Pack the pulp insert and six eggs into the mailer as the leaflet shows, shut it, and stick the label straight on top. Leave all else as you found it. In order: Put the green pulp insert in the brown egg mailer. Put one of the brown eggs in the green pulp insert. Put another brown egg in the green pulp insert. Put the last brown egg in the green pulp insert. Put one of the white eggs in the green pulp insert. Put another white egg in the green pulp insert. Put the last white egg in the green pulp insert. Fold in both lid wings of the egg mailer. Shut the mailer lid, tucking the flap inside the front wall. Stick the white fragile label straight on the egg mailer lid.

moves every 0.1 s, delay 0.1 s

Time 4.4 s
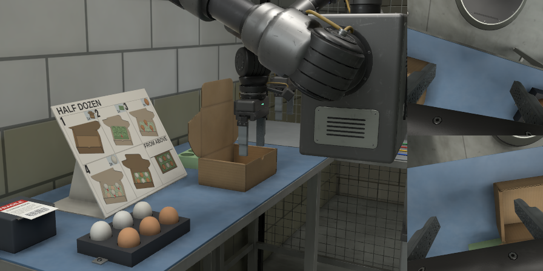C512 R562574666500600500458500409110e611466672 L529579572500600500458500409110e489480536

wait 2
R500499502500499500500
R500499505501498501500
R500498509501497502500
R501497513502496503500
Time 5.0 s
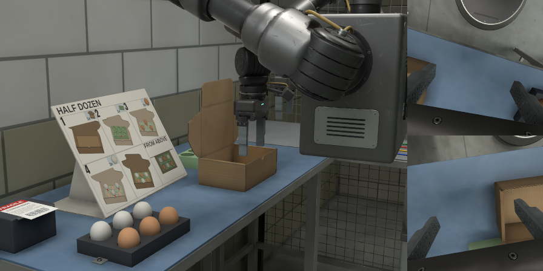C512 R562574667499600501459500409110e611466672 L529579572500600500458500409110e489480536

R502496516502494503500
R503496519503492504500
R503496522503491504500
R504496525504490505500
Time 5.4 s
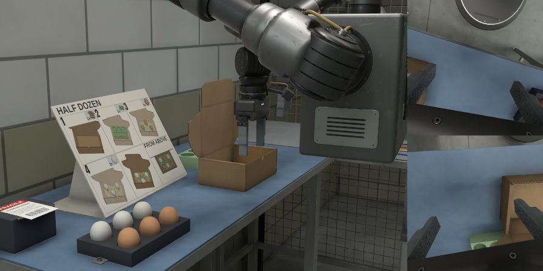C512 R563572675493600504469501405110e620469673 L529579572500600500458500409110e489480536

R506497528504489505500
R507498529505487505500
R508499530505486504500e526518503
R509501530506484504500e526521503
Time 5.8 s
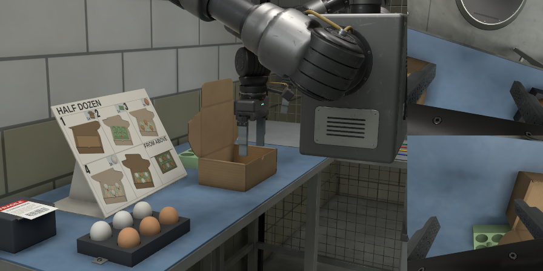C512 R566571687485599508486506401110e630474674 L529579572500600500458500409110e489480536

R510504530506483504500e526526504
R511507529506481503500e524527504
R510509528506480502500e520530505
R509512526507478502500e518530504
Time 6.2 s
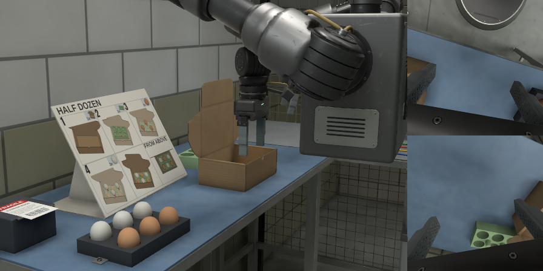C512 R569573697479597510508512401110e638482675 L529579572500600500458500409110e489480536

R507515524507477502500e516534505
R505519522507475501500e512536506
R502521520507473500500e507538507
R499523517507472500500e502537507
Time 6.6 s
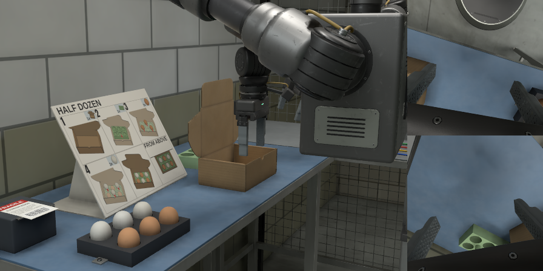C512 R572580707473596510539521411110e645495677 L529579572500600500458500409110e489480536

R494524514508471499500e497537508
R490524511508469499500e494535508
R486524509508467499500e488533509
R483522508509467499500e485530509
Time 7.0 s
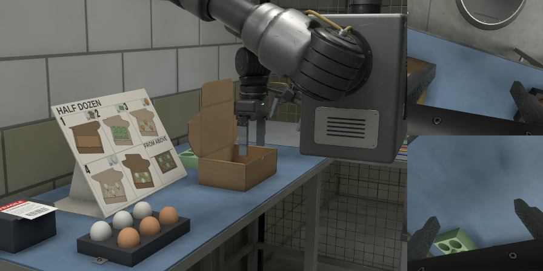C512 R568590713470595507576529442110e643513681 L529579572500600500458500409110e489480536

R479521506509467498500e481529509
R477519504509466498500e477526509
R474515503510465498500e474521509
R473512503510465498500e473516508
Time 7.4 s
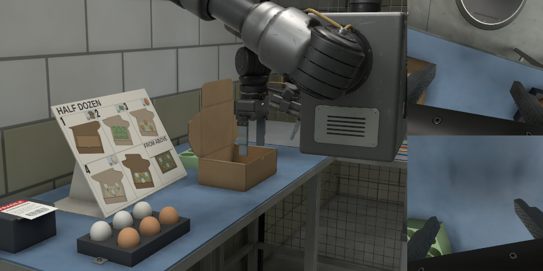C512 R559598715469595504594531487110e634524684 L529579573500600500458500409110e489480537

R472508503510466497500e469513508
R471505503511467497500e469510507
R471501503511468497500e469506506
R473499503510469497500e470502505
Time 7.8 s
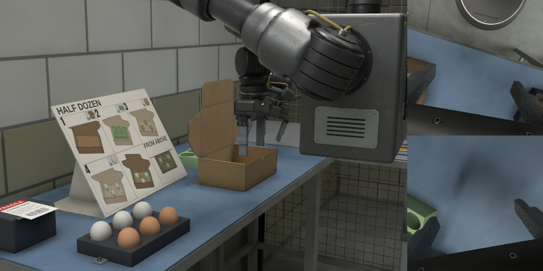C512 R549601716470595504592527529110e625527686 L529579573500600500458500409110e489480536

R475496504510470497500e472499504
R477494503510472497500e475496503
R478493503510474497500e475496503
R480491504509477497500e477495502
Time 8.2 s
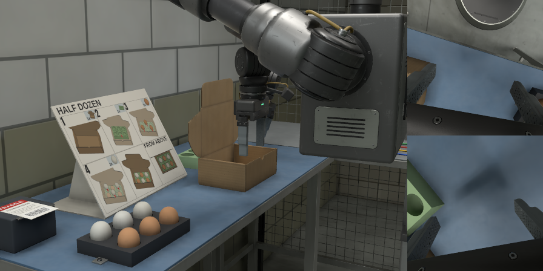C512 R539599718473596505573517567110e613527688 L529579573500600500458500409110e489480536

R483491504508480497500e479493502
R485490504507482497500
R487491503506485497500
R490492503505487498500
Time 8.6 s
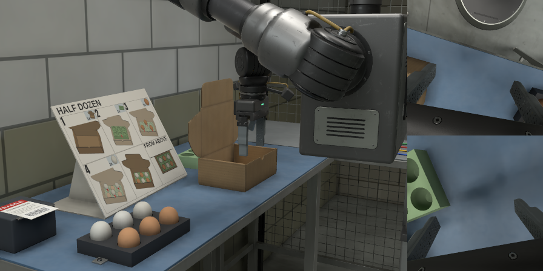C512 R532596719475596508552506585110e605525688 L529579573500600500458500409110e489480536

R492494502504490498500
R495495502503493499500
R496497501502496499500
hold
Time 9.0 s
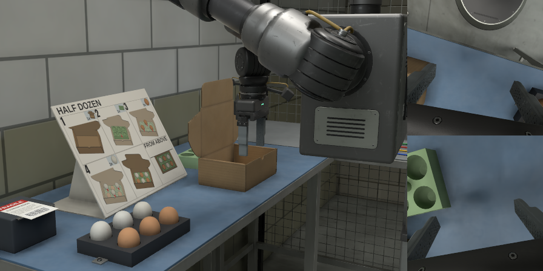C512 R530593720476597510540501592110e600524688 L529579573500600500458500409110e489480536

hold
hold
R481500495500500500490e483493499
R462500489
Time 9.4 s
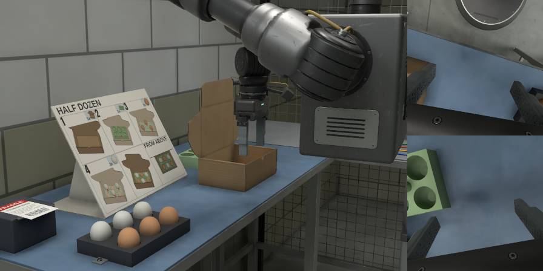C512 R529593720476597510540500592110e600523688 L529579573500600500458500409110e489480536

R451499481
R455501475
R463500471e473495494
R472501469e479495495
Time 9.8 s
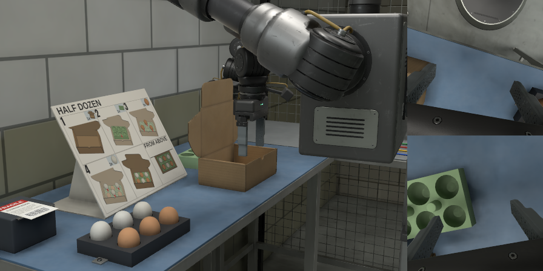C512 R511594712477597510539500592100e586522686 L529579572500600500458500409110e489480536

R478501466e484499496
R479502463e487502495
R479503463500500501500e486498496
R480502465e484495496
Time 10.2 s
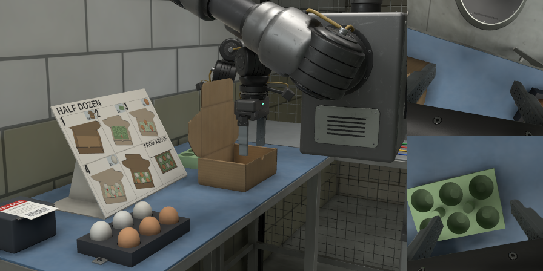C512 R502594698476597510540500592100e578521684 L529579573500600500458500409110e489480536

R488501477
R495500490500500500500
hold
hold
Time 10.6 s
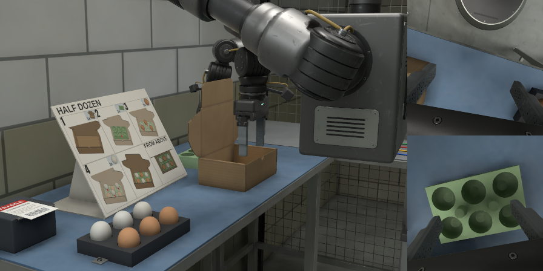C512 R497595690476596511540500592100e574520683 L529579572500600500458500409110e489480536

hold
R501510500
R501521501
R501526501
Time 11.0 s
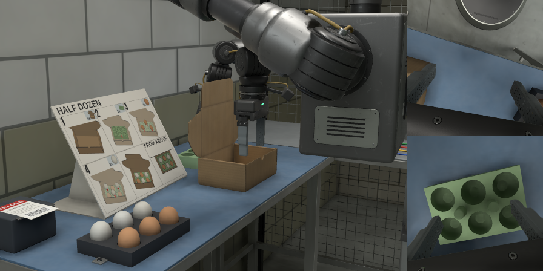C512 R498597691476596510540500592100e574521683 L529579572500600500458500409110e489480536

R500523501
R500518500
R500511500
R500505499
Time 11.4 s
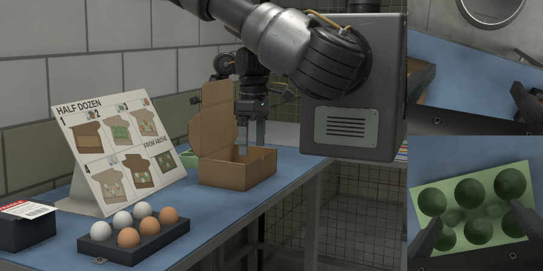C512 R498606691476597510540500592100e573526683 L529579573500600500458500409110e489480536

hold
hold
R500500500500500500472
hold
hold
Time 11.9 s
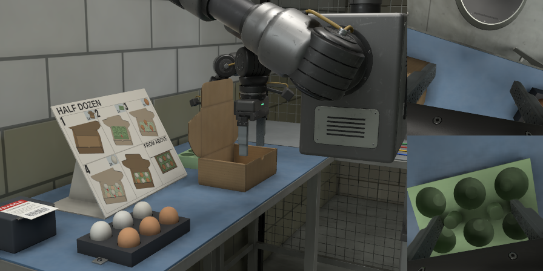C512 R498607691476596510540500592095e573526683 L529579573500600500458500409110e489480536

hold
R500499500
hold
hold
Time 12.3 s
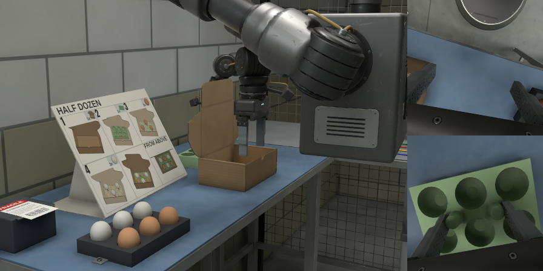C512 R498607691476596510540500592078e573526683 L529579573500600500458500409110e489480536

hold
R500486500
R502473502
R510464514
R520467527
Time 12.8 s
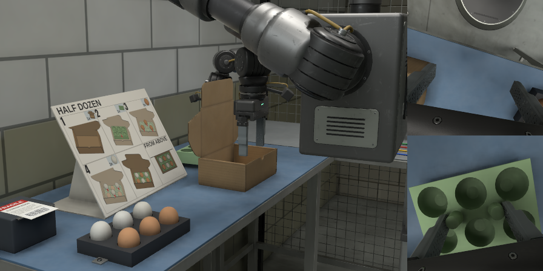C512 R498600692476596510540500592079e575522683 L529579573500600500458500409110e489480536

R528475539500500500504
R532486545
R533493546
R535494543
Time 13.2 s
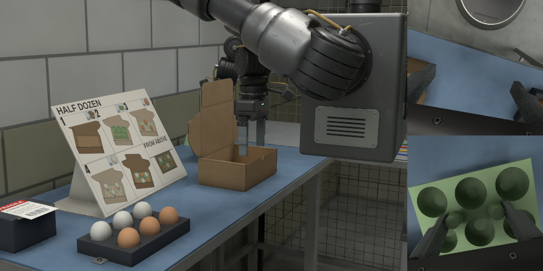C512 R509591708476596510540500592078e585518686 L529579573500600500458500409110e489480536

R541492534500501499504
R548490523500502499500
R552489506501503500500
R553490491501503500500
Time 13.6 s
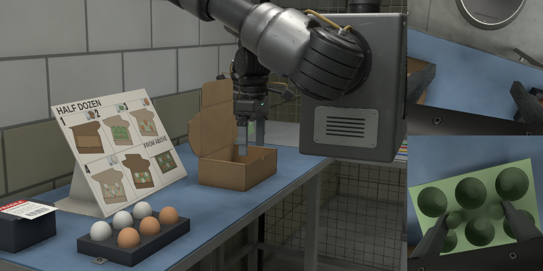C512 R523589720476597510541500591078e595517688 L529579573500600500458500409110e489480536

R552490479500503500500
R551490473499503500500
R548490470499503500500
R544491471499503500500
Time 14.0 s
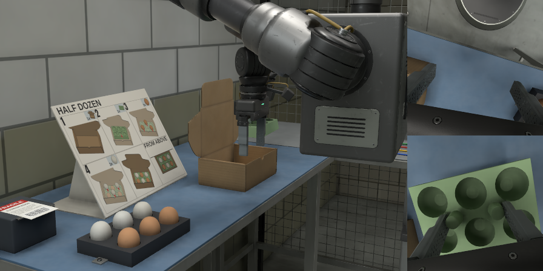C512 R547584712476596513545499589078e623517687 L529579573500600500458500409110e489480536

R531494478
R515497486499501499500
R505499491499501499500
R502499492
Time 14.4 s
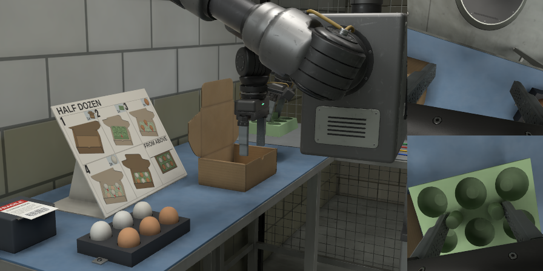C512 R558582705477596513547500588078e632517685 L530579572500600500458500409110e489480536

R503498492
R505498492
R506498492
R505498493500501500500
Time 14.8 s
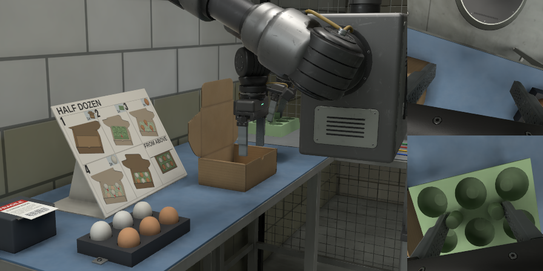C512 R559582702477597513548500588078e633517684 L529579573500600500458500409110e489480536

R504498493
R503499493
R504499492e504499498
R505498492e505500498
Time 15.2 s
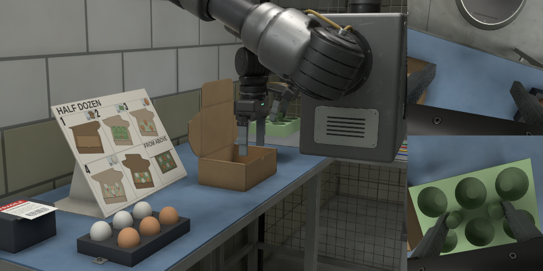C512 R561581699477597513549500587078e635517684 L529579573500600500458500409110e489480536

R503498488500501500500e505500498
R497498472e498491500 Le500500499
R489497456e488483503 Le500499499
R479497444
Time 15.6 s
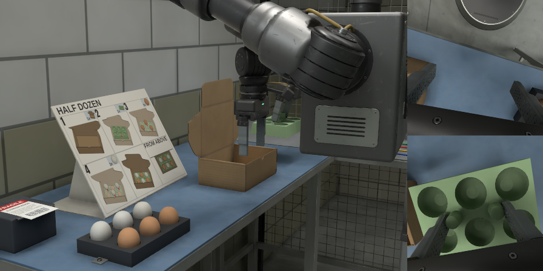C512 R562581694477596513550500587078e636516684 L529579573500600500458500409110e489480536

R472497434
R470496434
R471499442e442460504
R470501449e438465500
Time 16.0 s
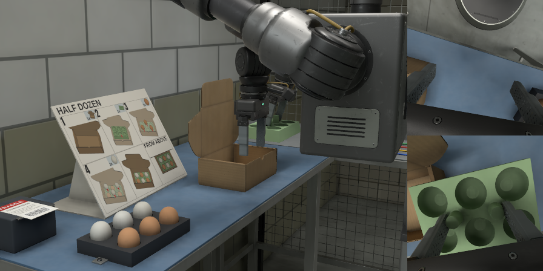C512 R551580670478596514550499587078e617501686 L529579572500600500458500409110e489480536

R470501452e431467494
R468502452e426472489
R465502451e423476483
R463502452499500500500e424481477
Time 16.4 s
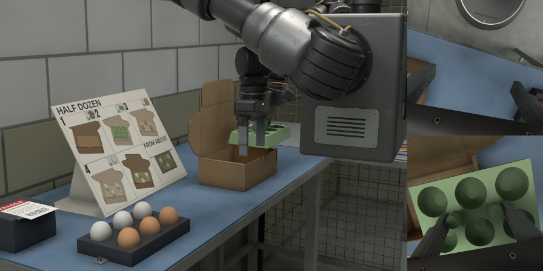C512 R541580654478596514550499587078e596491684 L529579573500600500458500409110e489480536

R466502458e434486475
R479502474e460493483
R493501490
hold
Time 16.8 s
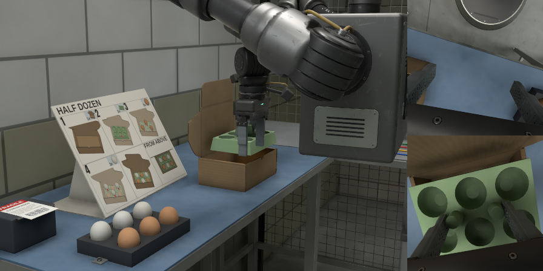C512 R528581638478597513550499587078e570485675 L529579572500600500458500409110e489480536

hold
R500500500
hold
hold
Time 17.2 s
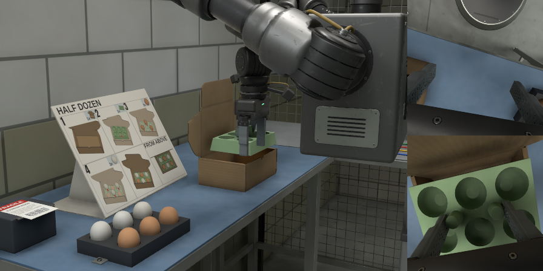C512 R529581638477597513550500587078e570485675 L529579573500600500458500409110e489480536

R499499500
R499499500
hold
hold
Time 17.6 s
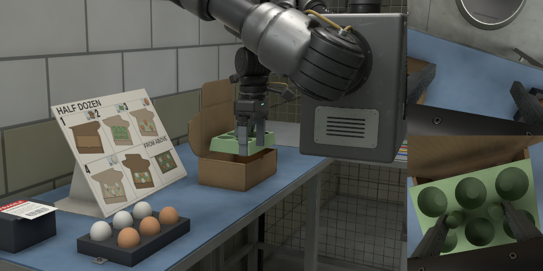C512 R528581638477597513550500587078e569485675 L529579573500600500458500409110e489480536

R499502500
R494511503
R489524507
R490540506 L500500500
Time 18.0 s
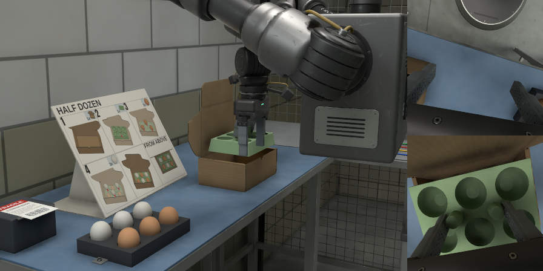C512 R527584638478597513550500587078e568489675 L529579572500600500458500409110e489480536

R495549503
R499546501
R501533500e496535505
R501519499e500524504
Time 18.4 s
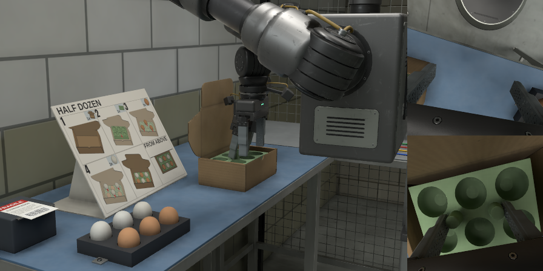C512 R524602640478597513550500587078e563504677 L529579573500600500458500409110e489480536

R501511499
hold
hold
hold
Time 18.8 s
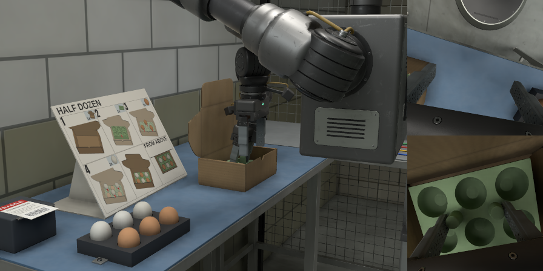C512 R525606639478597513550500587078e563508678 L529579572500600500458500409110e489480536

R500500500
hold
R500500500500500500514
hold
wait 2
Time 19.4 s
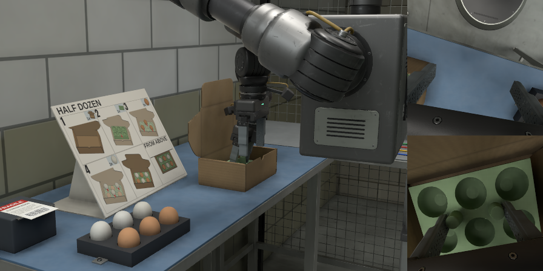C512 R525606640478597513550500587082e563508678 L529579572500600500458500409110e489480536

hold
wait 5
R501500500
R502500500
hold
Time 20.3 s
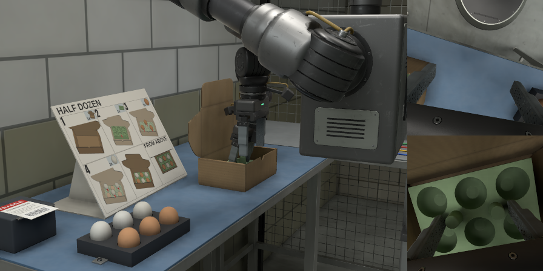C512 R525606640478597513550500587092e563508678 L529579572500600500458500409110e489480536

hold
hold
R500483500
R501466499
R506457494500496499500
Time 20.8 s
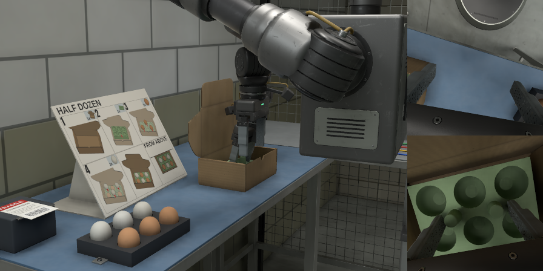C512 R525604640478597513550500587092e564507678 L529579572500600500458500409110e489480536

R512461489500492497460
R512474487500487496460
R510488487499483494460e502487497
R508497487499480494460
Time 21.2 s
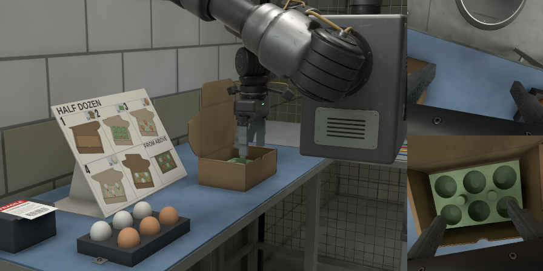C512 R529589636479597511541499591082e568495677 L529579572500600500458500409110e489480536

R507499488499480494460
R507499487499480494471
R507498487499480494500
R507498487499480494500
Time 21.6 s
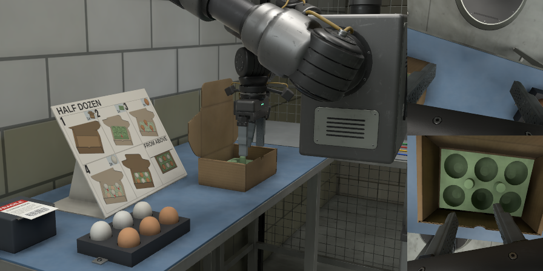C512 R532588631485599505514498599052e567494676 L529579572500600500458500409110e489480536

R508499487499480494500
R508499487499480493500
R507498489499481494500e491494493
R504498493500488496500e493495495
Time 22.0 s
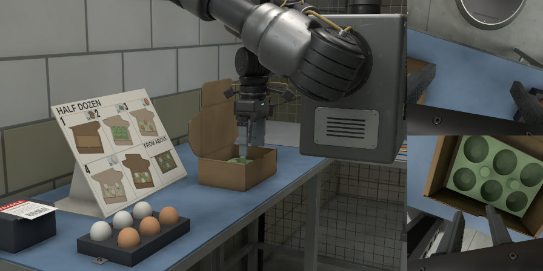C512 R535588626493600500486499599025e564493675 L529579572500600500458500409110e489480536

R502499497e497498498
Re499501500
hold
hold
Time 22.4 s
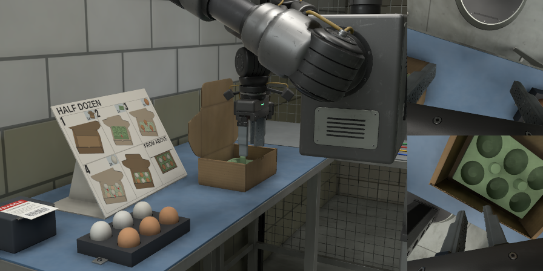C512 R536587624496600500475499597025e562492674 L529579572500600500458500409110e489480536

B500500502
B499500508
B498500518
B497500528
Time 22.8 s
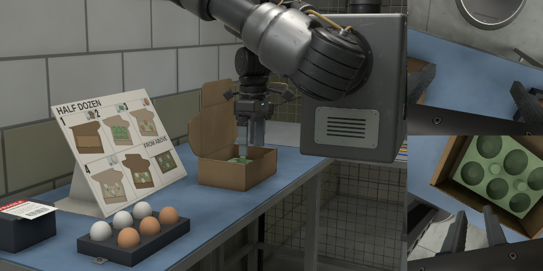C512 R535587624496600500475499597025e562492673 L529579572500600500459500409110e489480535

R499500498 B497500537
B496500546
R499500499500499500500 L499500499 B495500554
B494500561
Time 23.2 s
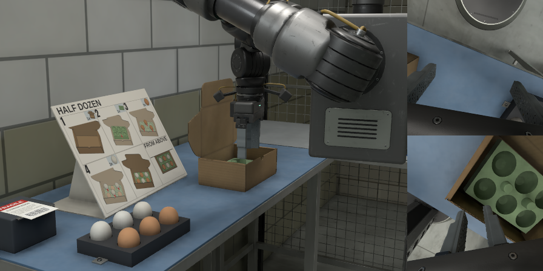C512 R525587615496600499463499593025e543492666 L525579563500600500471500404110e491480519

R500499499 B493500567
B492500573
B492499578
B492499582
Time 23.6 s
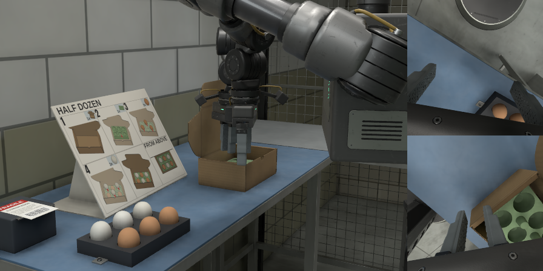C512 R514587601497600498447500585025e525492656 L523579550500600500487500401110e495480503

L500500499 B492499584
B492499584
B492499584
B491499583
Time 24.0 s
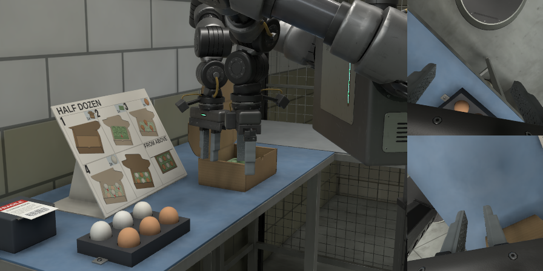C512 R500587575497600498426499567025e493492628 L523579528500600500515500401110e511480473

B492499581
B492499577
R500500500 B493499574
B493500567
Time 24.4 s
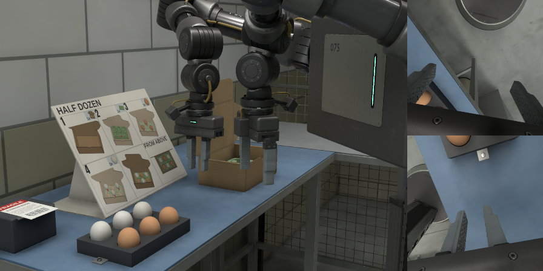C512 R495587554498600497414499551025e479492608 L527579512500600500535500406110e524480458

B494500562
B495500555
B496500548
R500500501 B496500538
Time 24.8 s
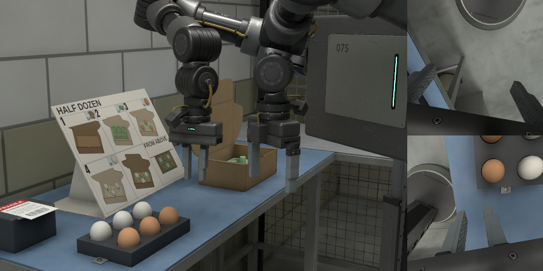C512 R494587534498600497406499534025e469492584 L534579500500600500551500414110e541480446

B497500530
B498500520
B499500511
R500500501 L499500501 B495500503
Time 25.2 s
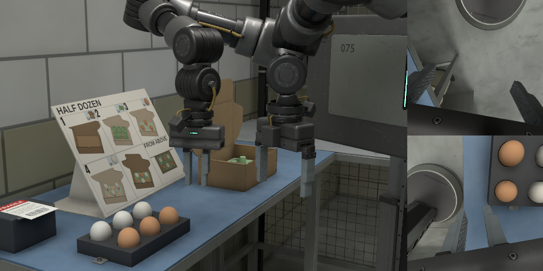C512 R495587525498600497403499525025e465492572 L538579493500600500559500419110e549480441

B485500500
L501499502 B470500499
B456500500
B446500500
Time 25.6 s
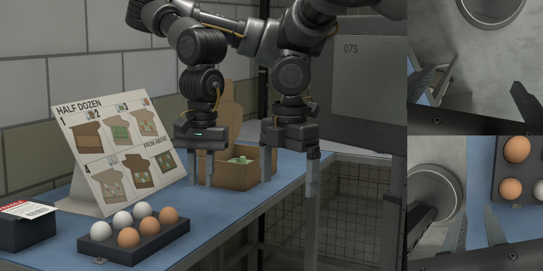C512 R499588527499600497403500525025e470492575 L541580496501600501560500420110e555480444

B441500500
B441500500
B444500500
B452500501
